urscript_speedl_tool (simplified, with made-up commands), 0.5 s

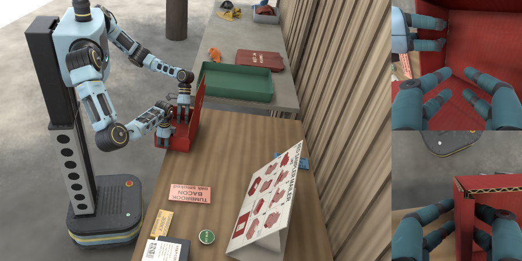R -91 960 1090, 2 99 10, 22 -10 97, 6, tips 19 -9 127, 19 12 128, -19 13 128, -19 -8 127. L -13 891 1187, -2 82 -57, 5 57 82, 17, tips 19 18 132, 19 -15 131, -19 -15 131, -19 16 131. Base. Camera 1770, 4 62 78, 100 -6 0

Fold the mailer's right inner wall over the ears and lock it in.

right: speedl(in_tool([-0.001, -0.001, 0.000, 0.00, 0.00, 0.00]), a=5)
right: rq_move(254)
right: set_thumb([0.000, -0.002, 0.000])
right: set_index([0.000, 0.004, 0.002])
right: set_middle([0.000, 0.004, 0.001])
right: set_ring([0.000, -0.004, 0.003])
left: speedl(in_tool([-0.005, -0.159, 0.085, 0.71, -0.04, -0.05]), a=5)
left: rq_move(222)
left: set_thumb([0.000, -0.002, 0.000])
left: set_index([0.000, 0.000, 0.000])
left: set_middle([0.000, 0.000, 0.000])
left: set_ring([0.000, 0.000, 0.000])
set_base([0.000, 0.000, 0.000])
